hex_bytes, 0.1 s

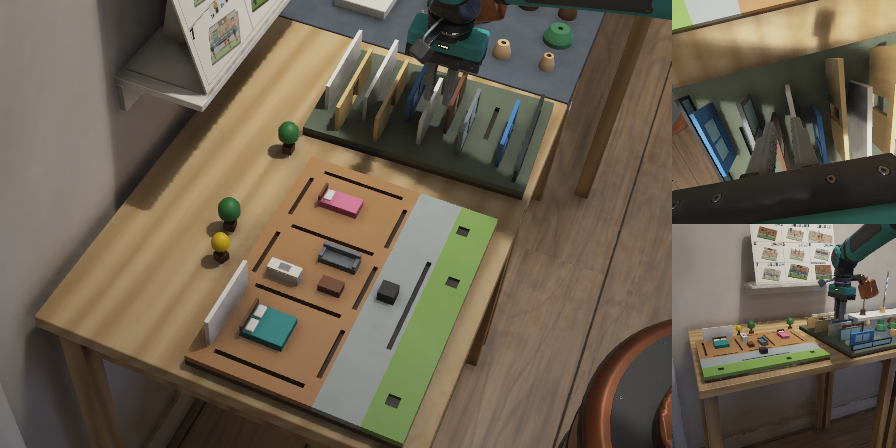R 203 969 1116, -1 100 -1, -93 0 36, 18. Camera 1830, 4 75 66, 100 -5 0

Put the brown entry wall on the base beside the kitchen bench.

75E7C581E800800800D64
